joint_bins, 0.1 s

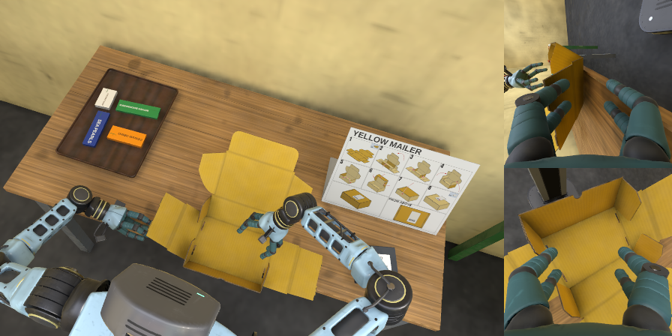R joints 94 44 -111 100 117 -64 -22, 419 -104 940, -25 37 -89, 43 87 25, 84, tips 19 -50 131, 19 50 131, -19 50 131, -19 -50 131. L joints -8 56 -15 91 122 -73 -105, 359 232 854, 1 -91 -42, 0 42 -91, 50, tips 18 33 132, 19 -33 131, -19 -34 131, -19 33 131. Torso joints 740. Base. Camera 20 -93 2085, 48 6 -88, 30 -95 10

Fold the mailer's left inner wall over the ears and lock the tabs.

114 138 134 123 150 132 122 191 128 128 128 128 128 128 128 128 128 128 128 128 135 125 124 121 128 125 126 114 128 128 128 128 128 128 128 128 128 128 128 128 130 128 128 128
